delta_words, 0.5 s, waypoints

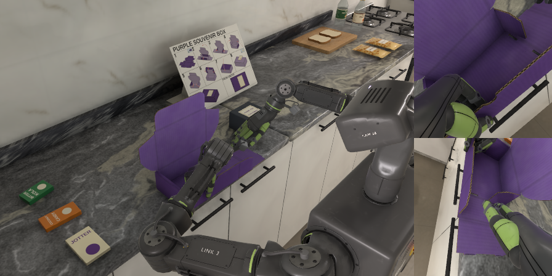R 192 797 1115, 11 99 4, -94 12 -32, 30, tips 55 104 74, 27 143 97, 4 153 102, -17 141 102, -40 121 88. L -4 820 887, 8 99 -12, 60 -14 -78, 0, tips 16 -37 124, 21 -50 125, 4 -48 125, -13 -46 121, -28 -49 109. Base. Camera 1759, 0 57 82, 100 0 0

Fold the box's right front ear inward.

R right 88 up 11 near 64 tipnear 3 cw 10 tipleft 9 open 1t501499500m499500500r499504495l499502497 L down 4 near 1 tipaway 0t499471486i497517492m501505498r501503499l500500500 B500500500
